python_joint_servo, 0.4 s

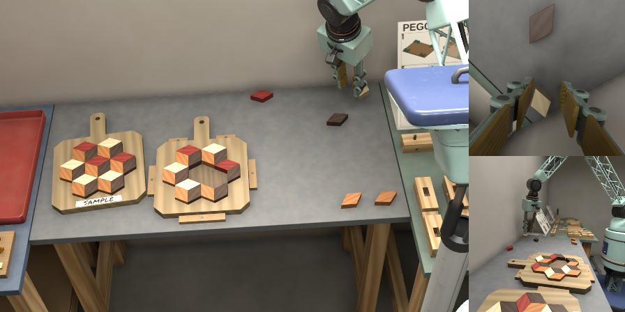R joints -21 39 99 -19 38 80, 819 237 874, 16 -15 -98, 70 71 0, 42. Torso joints 23. Base. Camera -634 521 2285, 65 3 -76, -3 -100 -6
arm.servo_j([-0.373, 0.683, 1.734, -0.330, 0.656, 1.405])
arm.gripper.move(0.042)
torso.move(0.023)
base.move(0.000, 0.000, 0.000)

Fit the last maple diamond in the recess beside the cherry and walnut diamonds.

arm.servo_j([-0.342, 0.716, 1.699, -0.368, 0.684, 1.531])
